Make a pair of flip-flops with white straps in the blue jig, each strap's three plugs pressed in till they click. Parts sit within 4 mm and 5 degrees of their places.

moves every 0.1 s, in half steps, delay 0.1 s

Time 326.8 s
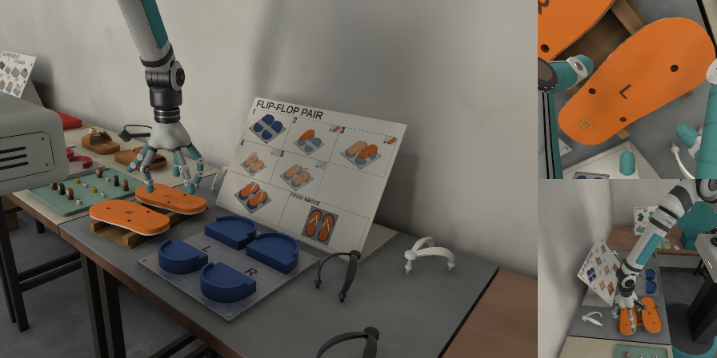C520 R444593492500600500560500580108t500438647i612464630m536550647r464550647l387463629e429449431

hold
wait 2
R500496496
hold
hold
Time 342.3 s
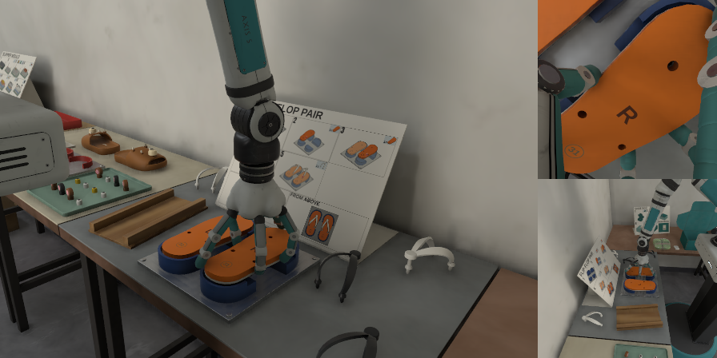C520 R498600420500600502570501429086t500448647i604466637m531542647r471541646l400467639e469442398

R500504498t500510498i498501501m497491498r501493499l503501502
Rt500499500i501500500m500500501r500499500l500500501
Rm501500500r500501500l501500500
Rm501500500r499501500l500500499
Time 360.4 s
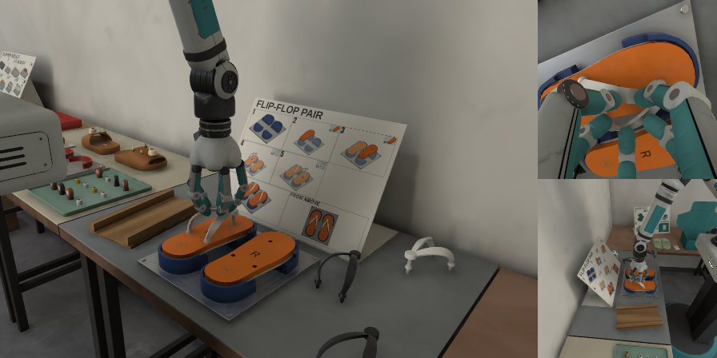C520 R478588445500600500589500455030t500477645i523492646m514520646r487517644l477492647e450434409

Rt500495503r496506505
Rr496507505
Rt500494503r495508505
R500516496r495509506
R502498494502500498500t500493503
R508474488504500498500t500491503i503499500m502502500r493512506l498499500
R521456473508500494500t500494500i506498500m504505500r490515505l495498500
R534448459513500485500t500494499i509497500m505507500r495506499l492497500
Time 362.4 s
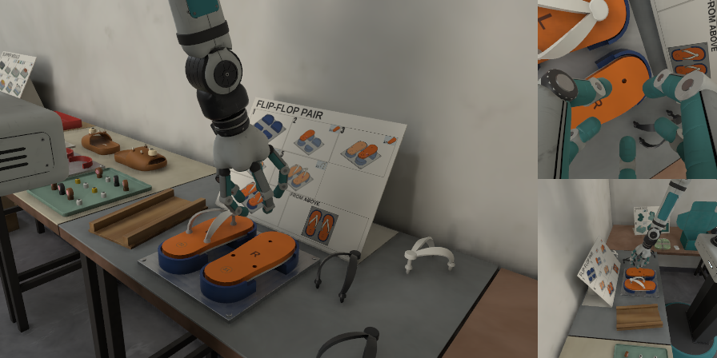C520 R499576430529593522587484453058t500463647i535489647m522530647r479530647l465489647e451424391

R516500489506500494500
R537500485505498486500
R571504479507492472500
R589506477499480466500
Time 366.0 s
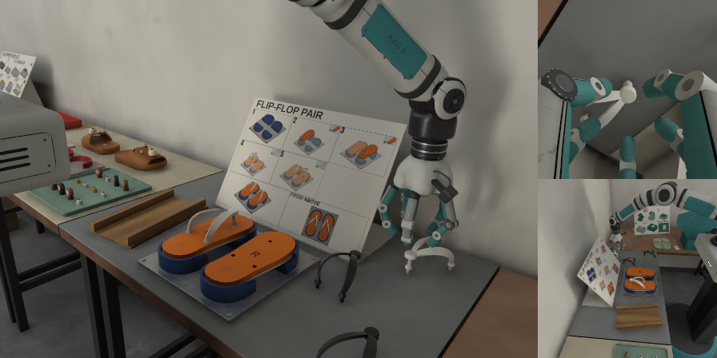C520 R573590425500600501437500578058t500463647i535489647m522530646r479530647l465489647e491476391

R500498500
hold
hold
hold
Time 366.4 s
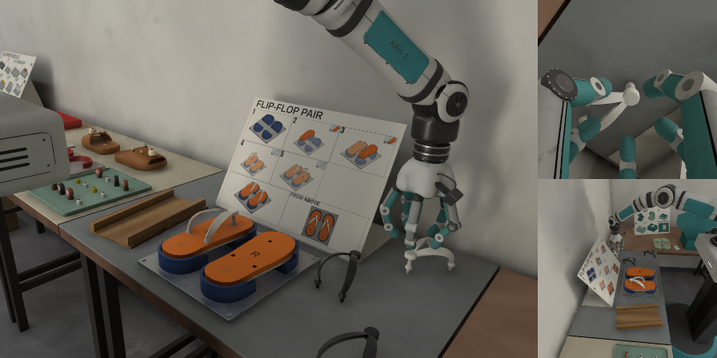C520 R574591425500600500435500576058t500463647i535489647m522530646r479530647l465489647e491478391

hold
R496498500
hold
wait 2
R498504500
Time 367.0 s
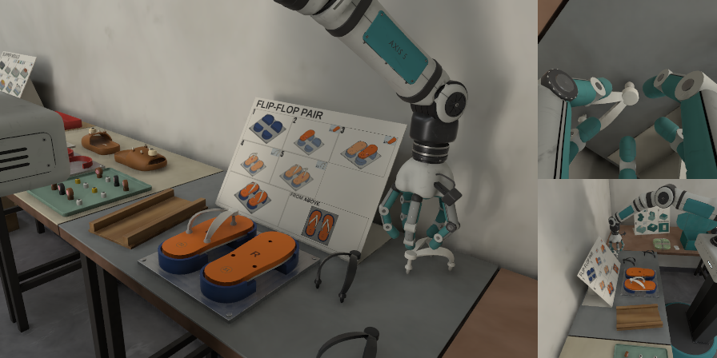C520 R573591426500600500435500576058t500463647i535489647m522530646r479530647l465489647e491478391

R498512500
R498524502
R498532502
R498534500
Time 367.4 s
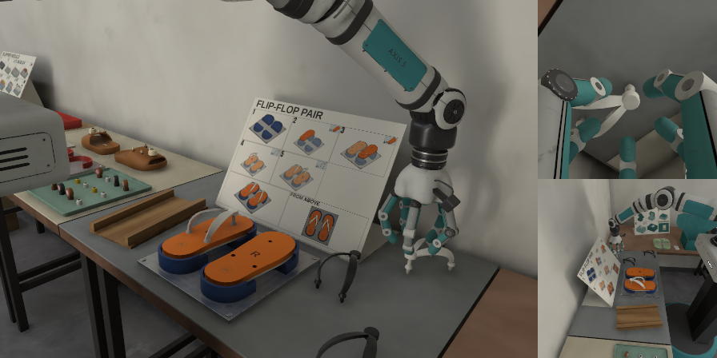C520 R573594426500600500435500576058t500463647i535489647m522530646r479530647l465489647e491480392

R500528498t500503500i499500500m499499500r501498500l502500500
R500518498t500506500i495501500m497496500r503495500l505502500
R498508500t500509500i492503500m495493500r505493500l508503500
R498502500t500510500i490503500m494491500r506491500l510503500
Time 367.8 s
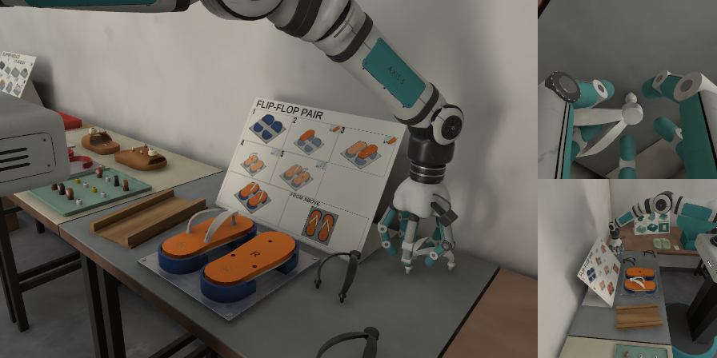C520 R574601426500600500435500576051t500467647i533489647m520528647r480527647l468490647e492486392

Rt500511500i489504500m493491500r507491500l511503500
R498498498498500500500t500511500i489504500m493491500r507490500l511503500
Rt500511500i489504500m493491500r507490500l511504500
Rt500507499i488504499m493490499r507490499l512504499
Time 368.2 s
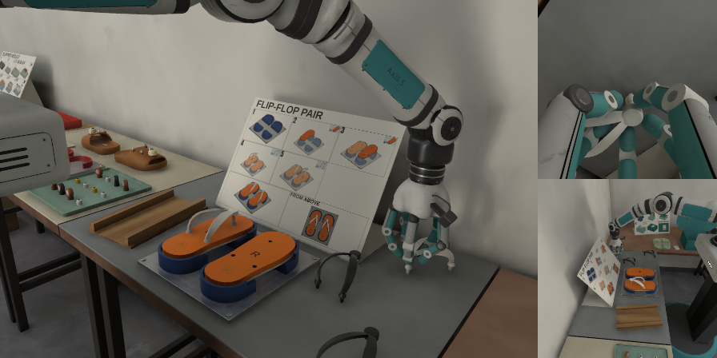C520 R574601426500600500435500576025t500481647i521494647m513518647r488517647l480493647e492487392

Rt500501499i499500499m500500499r502497499l507502499
Rt500503499i496502498m498496498r502497498l504501498
Rt500509496i488505493m493489493r507490493l510503494
R498494500t500515493i480507489m488482489r512484489l516506490
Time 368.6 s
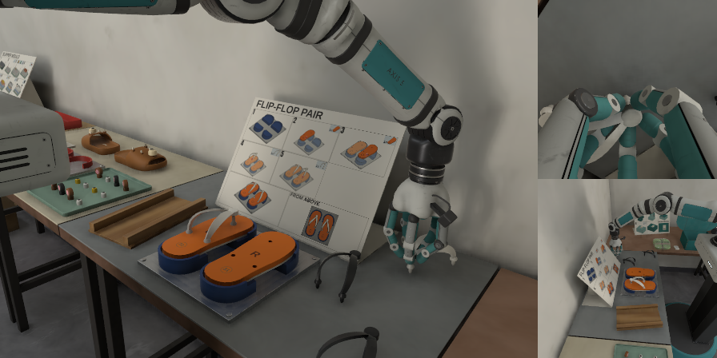C520 R574601426500600500435500576019t500483647i518494648m511516648r490513648l485495647e492487392

R496484500i481507489
R492470498500504500500l515504491
R480452501500516500500m490484490l514504492
R466438503500528502500t500512493i482508489
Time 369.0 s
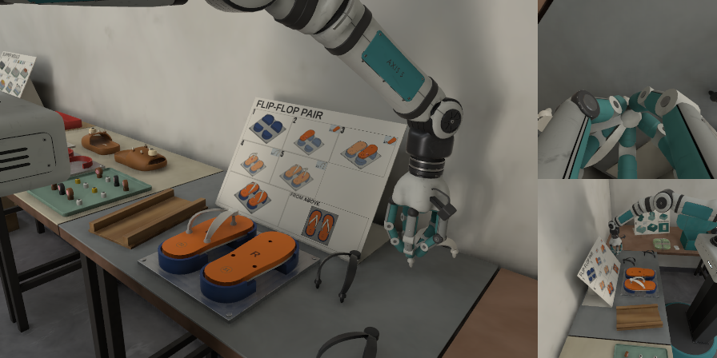C520 R573598426500600500436500577016t500485647i516494647m510515647r491512647l486496646e492484392

R452434504500544504500t500513493i481508489m489483489r512485489l515504491
R442440504500556504500t500515492i479509487m488481487r513483487l517505490
R438452506500562504500t500516490i477510485m487479485r515481485l519505488
R438462506500566504500t500517490i476510484r515481484l520506487
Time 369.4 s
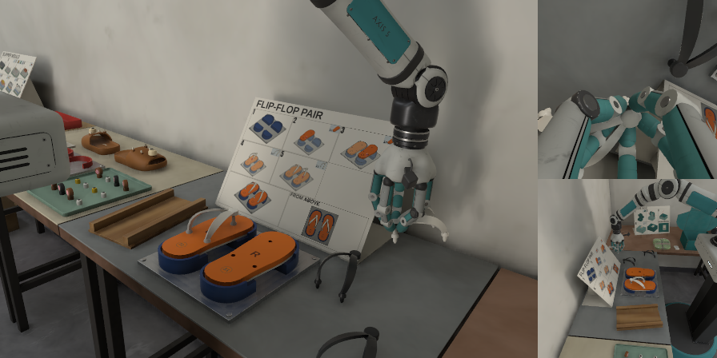C520 R564585427499600500463499593016t500485647i516494647m510515647r491512647l486496646e487466392

R440472506502566504500m487478484
R442478506502566506500
R442484504502566506500
R442488504502566504500
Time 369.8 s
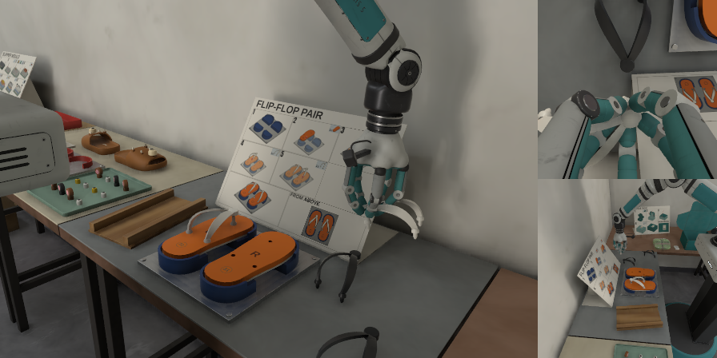C520 R549579429496600503518498598015t500486647i516494647m510515647r491512647l487496646e481453392

R442490504502566504500
R442490504502568504500i477511484r516481485l519505488
R444490506504568502500
R444490506504566502500
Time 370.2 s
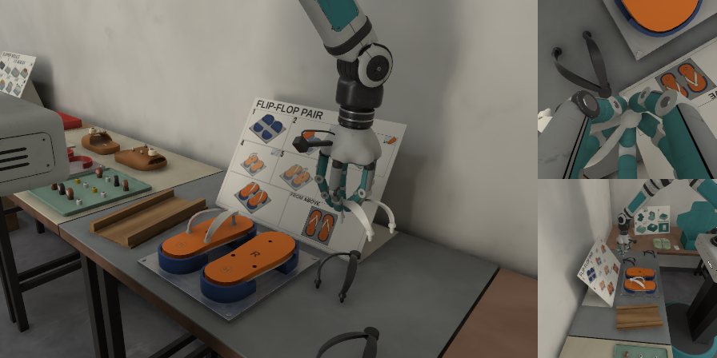C520 R537577430496600507564497577015t500486647i516494647m510515647r491512647l487496646e475445391

R442492504504566502500
R440494504504566502500
R438498504504566502500
R436504504504566502500
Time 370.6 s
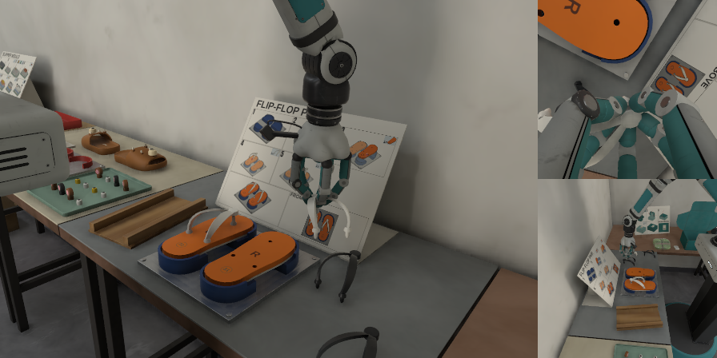C520 R524576432500599511593496537015t500486647i516494647m510515647r491512647l487496646e468437391

R432514507504566500500
R432524507504564500500
R438536504504558500500
R450540504502550500500
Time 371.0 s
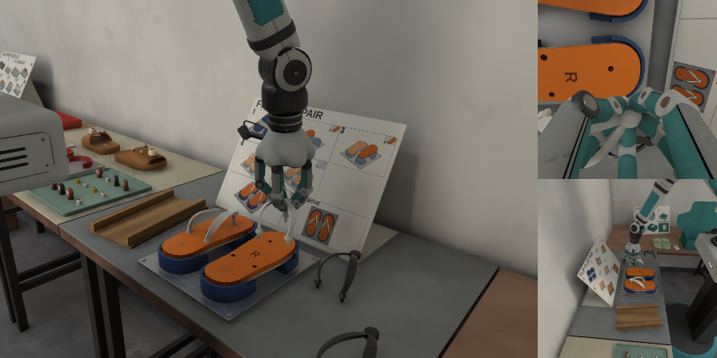C520 R512579433505599512600495495015t500486647i516494647m510515647r491512647l487496646e462432393

R468536503502534500500t501516490i477512484r516482485l518504489
R482526501502518500500
R492514496500508500500t501514492i480511486m489480487r515484487l515503492
Rt501512494i483510489m491483490r513487490l511502495
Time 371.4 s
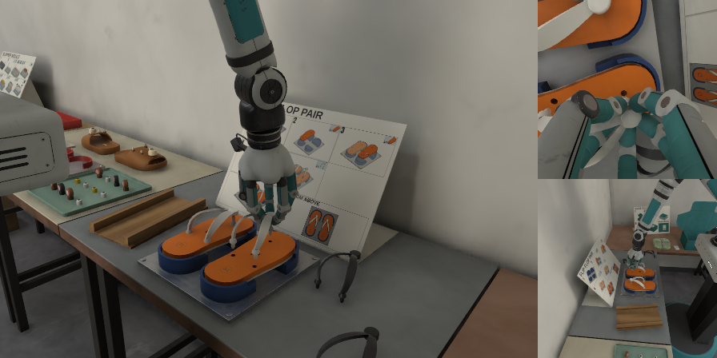C520 R504587434509599512595495468015t500486646i516495647m510515647r491512647l487496646e461435397

Rt501512494i482510488m491482489l511502494
Rt501512493i481510488m490482488
Rt501512493
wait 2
R502498498
hold
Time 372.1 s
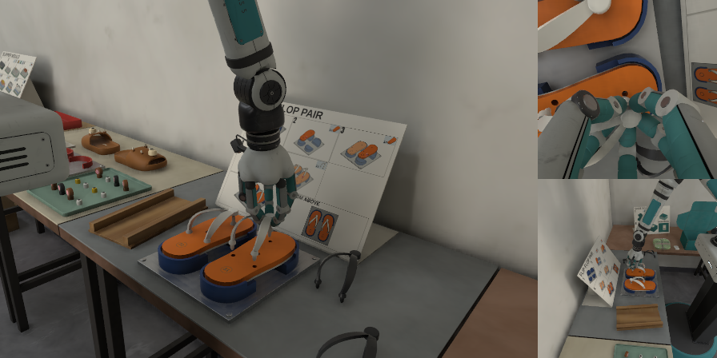C520 R504588434509599511594495467016t500485647i516494647m510515647r491513647l486496646e462435398

hold
hold
R500502496500502498500t501512493i481511487m490481487l510502494
R500504496502502498500
R498506498504502498500
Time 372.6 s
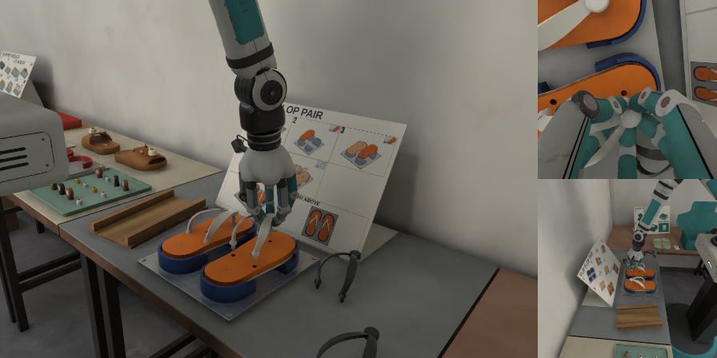C520 R505588434510599511594495467016t500485647i516494647m510515647r491513647l486496646e462435398

R500508498504504498500
R500510498
R500508498
R500508498t501512494l510501496
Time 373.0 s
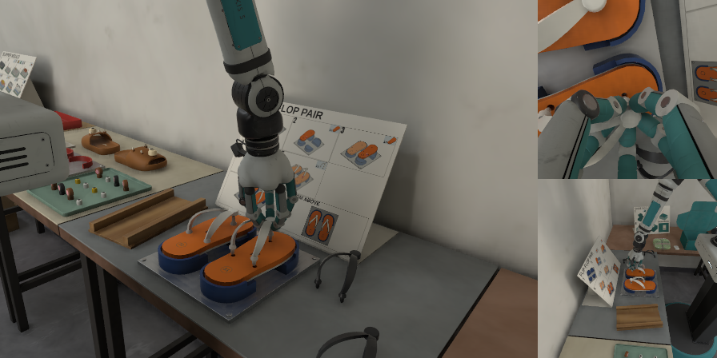C520 R505590434511599513593494465016t500485647i516495647m510515647r491513647l486496646e463436398

R500508498
R500508498
R498508498
Rt500506497i490506494m495490494r507493495l505501497
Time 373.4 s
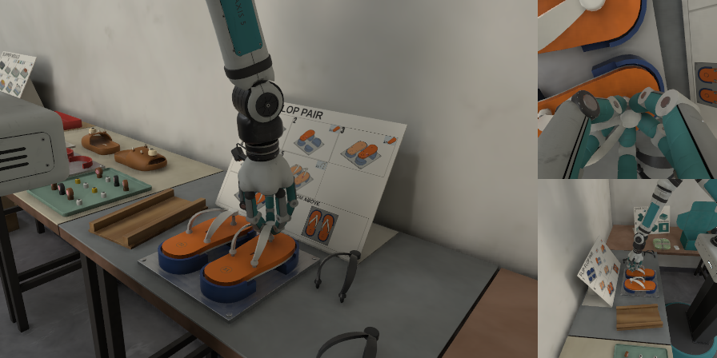C520 R505592434511599513593494465016t500485647i516494647m510515647r491512647l486495647e464438399

R500500498t500500499i499500500m500499500r500499500l501500500
Rt500499500i501500500m500501500r500501500l499500500
Rr500501500
Rt500500499i500500499m500500499r500501499l499500499
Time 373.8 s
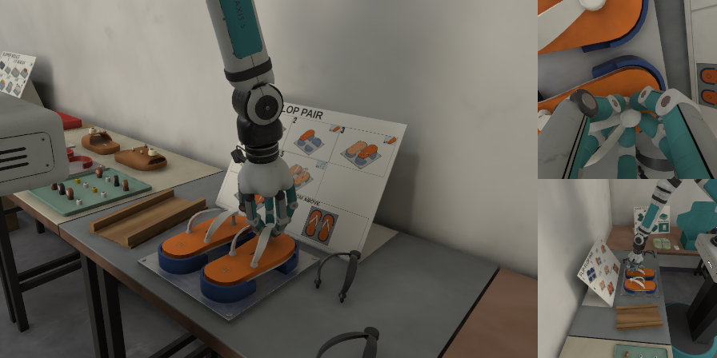C520 R505593434511599513593494465019t500483647i518493648m510516648r490513648l485495647e464438399

Rt500499499i501500499m501500499
Rt500495499i505499499m503503499r497504499l495498499
Rt500491500i508498499m506506499r495508499l490496500
Rt500489500i509498500m507508500r494509500l488496500
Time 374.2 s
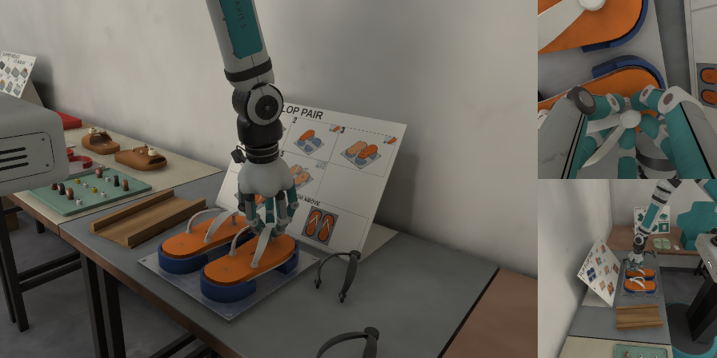C520 R505593434511599513593494465022t500481646i519493647m511517647r489515647l483495646e464438399

Rt500490500i510497500m507508500r494509500l489496500
Rt500490500i510497500m507508500r494508500l490497500
Rt500492500i509497500m505507500r495507500l492497500
Ri505498500m503504500
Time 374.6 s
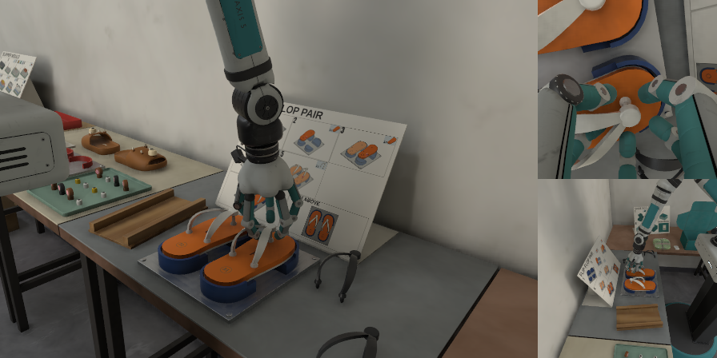C520 R505593434511599513593494465047t500468646i530490646m519526646r482525646l470490646e464438399

hold
Rr499501500
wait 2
R500492498
R500482498t500501500i499501500m499499500r501499500l501501500
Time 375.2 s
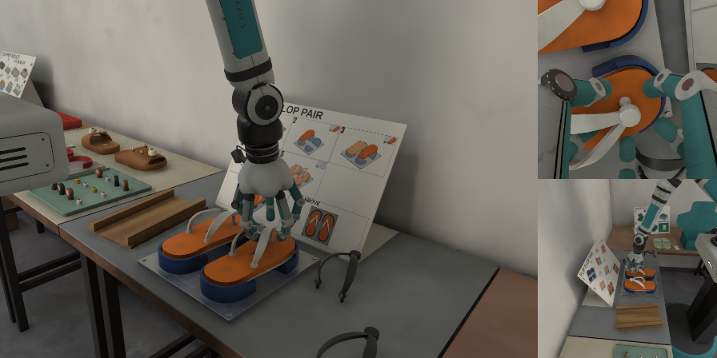C520 R505593434511599513593494465058t500463646i535488646m522530646r479530646l465488646e464438399

R498472496498500500500t500505500i496502500m497496500r503496500l504502500
R494468492498500502500t500508500i492503500m495494500r505493500l507503500
R492474488496498504500t500510500i490503500m494492500r506492500l509503500
R489484482492498506500t500505500i496501500m497496500r503496500l504501500
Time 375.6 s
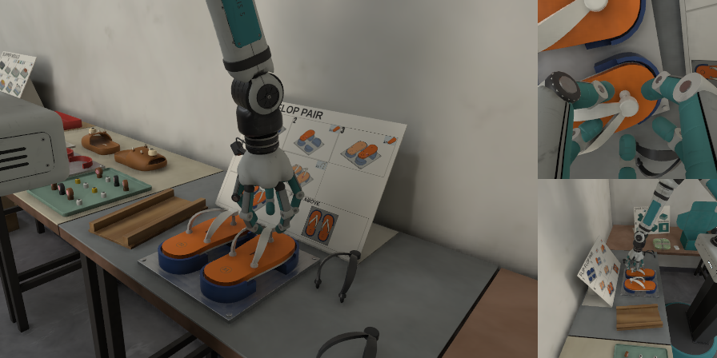C520 R504588433511599512593494465049t500468646i532490646m520527646r481526647l468490646e461435397

R487490480492498506500t500504500i495501500m497496500r502497500l504501500
R487494480492500508500t500502499i497501499m498497499r502497499l503501499
R485496479490500508500t500507497i489503496m494491496r506491496l510503496
R487496478490498506500t500500501i499500500m499499500r500499500l501500500
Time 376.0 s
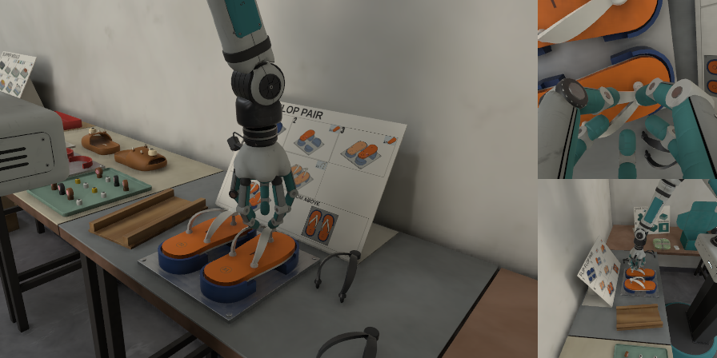C520 R502585429505600507594497466036t500475646i525492646m515521646r485521646l474492646e460433396

R489498482492498506500t500502499i496501498m498497498r502497498l504501498
R491504486494500506500t500497501i504499502m502503502r498504502l497499502
R494510492t500498501
R498514496r498503502
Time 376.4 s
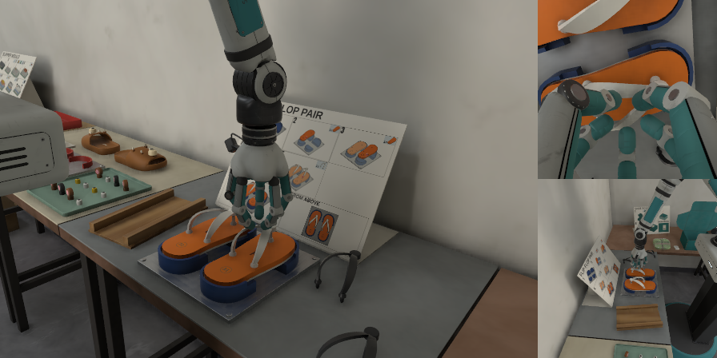C520 R499585426501600501594499467028t500477645i521493645m513518644r487517645l479493644e460433396

R500516498
R498516498
R496518498
R498520498r499502502
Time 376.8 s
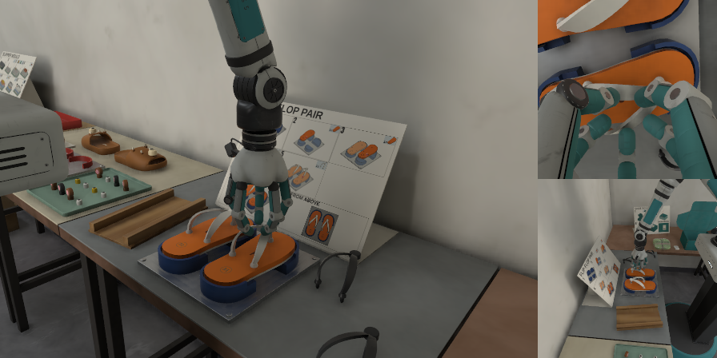C520 R499588425501600500594500467033t500475647i524492646m514520646r486519645l476492646e462435397

Rr499502503
hold
hold
R498500498r498503504
R498480498t500498500i503499500m502502500r496506504l497499500
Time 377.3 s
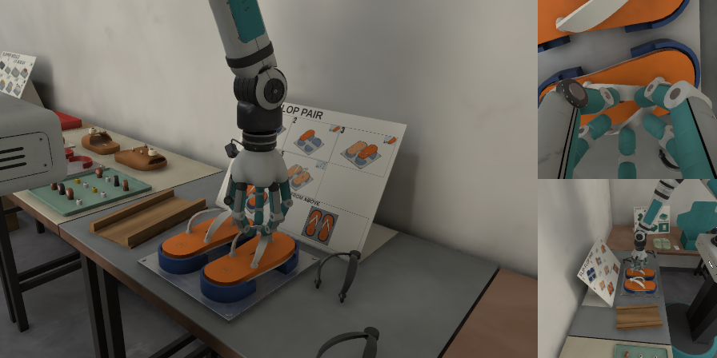C520 R499588425500600500594500467033t500474647i524492646m514520646r486519645l476492646e462435397

R500458498504500498500t500494500i506498500m504505500r493509503l494498500
R500440498506500494500t500491500i509497500m506508500r494508499l491497500
R496430496511500486500t500490500i510497500m506509500r495507498l490497500
R496428496517500477500t500489500i511497500m507509500r495507498l489497500
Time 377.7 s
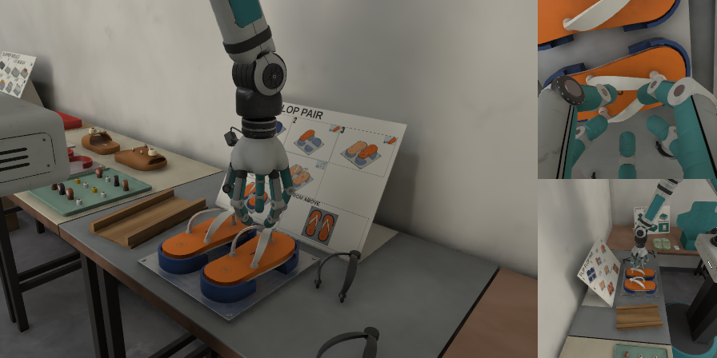C520 R499580426502600502594499467047t500469647i529490646m518524646r481527648l471490646e457429393

R496428494523500471500t500491500i509497500m505508500r495506499l491497500
R498432494525500467500t500495500
R498448496519500473500r498502500
R498466498513500483500m501501500
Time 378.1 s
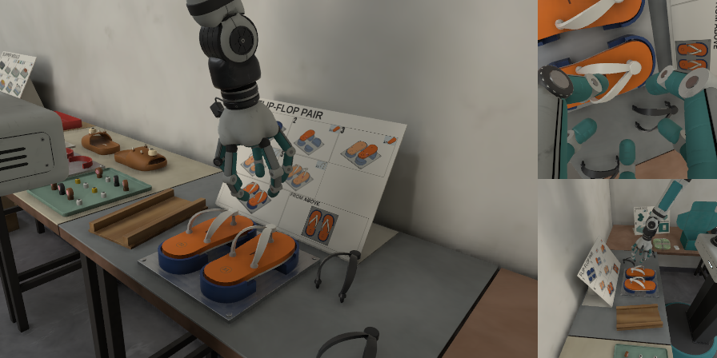C520 R499565425523596517593484465068t500457647i540487646m524534646r475534646l460487646e443417383

R500474498510500490500
R502474496508500490500
R500476498508500490500
R498476498508500490500
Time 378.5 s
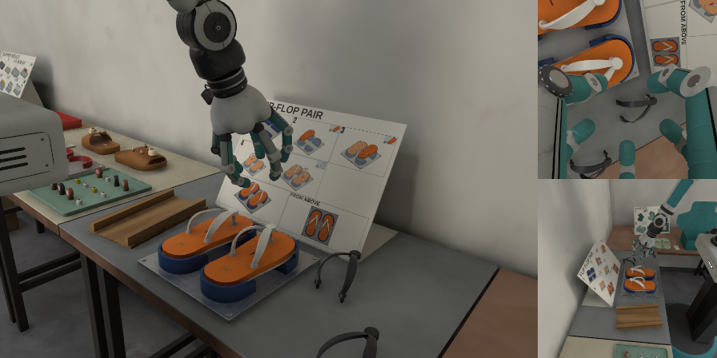C520 R499558425533591525590478464069t500457647i541487646m525535646r475534646l459487646e437414378

R498480498506498492500
R498488498
R500496498502500500500
hold
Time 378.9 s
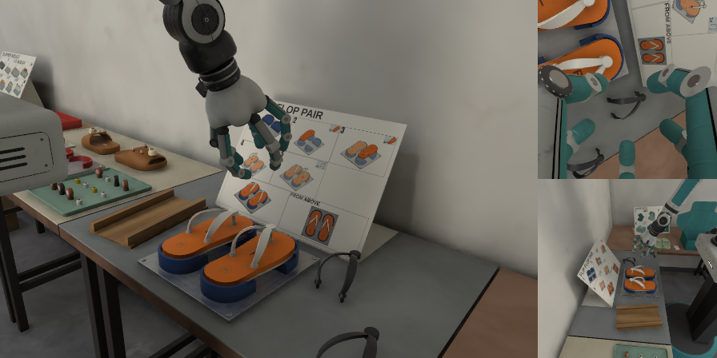C520 R499554426538588528589474463069t500457647i541487646m525535646r475534646l459487646e433412376

hold
R500498498500500500500
hold
hold
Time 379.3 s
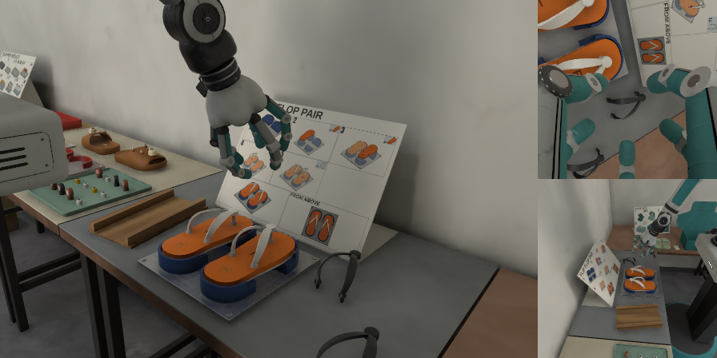C520 R499554426538588528589474463069t500457647i541487646m525535646r475534646l459487646e433412375

hold
hold
hold
hold
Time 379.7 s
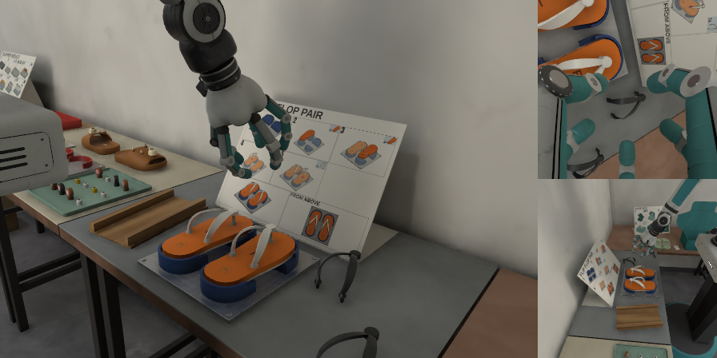C520 R499554426538588528589474463069t500457647i541487646m525535646r475534646l459487646e433412375

hold
hold
hold
hold
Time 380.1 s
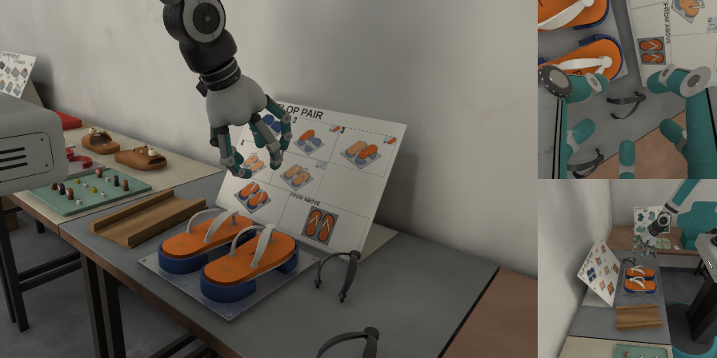C520 R499554426538588528589474463069t500457647i541487646m525535646r475534646l459487646e433412375

done
